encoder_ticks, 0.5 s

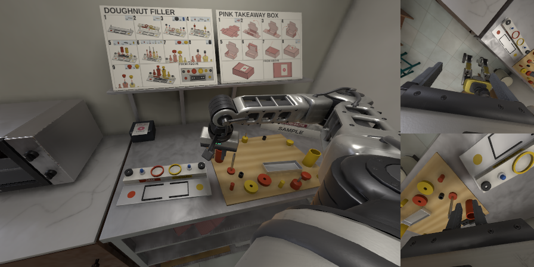R joints 81 76 -83 134 -106 95 108, 343 -314 139, 16 -19 -97, 78 63 1, 25. L joints 160 39 -120 94 -38 107 -131, 330 200 468, 0 0 -100, 0 -100 0, 110. Torso joints 438. Base. Head -38 36. Camera 109 -53 487, 64 -49 -59, -61 -79 0
2973,2916,1102,3574,838,3124,3277,25,3868,2488,688,3113,1617,3268,554,110,438,0,0,2048,1621,2458

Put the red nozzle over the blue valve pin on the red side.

2985,3249,1063,3635,910,2983,2814,34,3869,2488,688,3113,1617,3268,554,110,438,0,0,2048,1622,2457
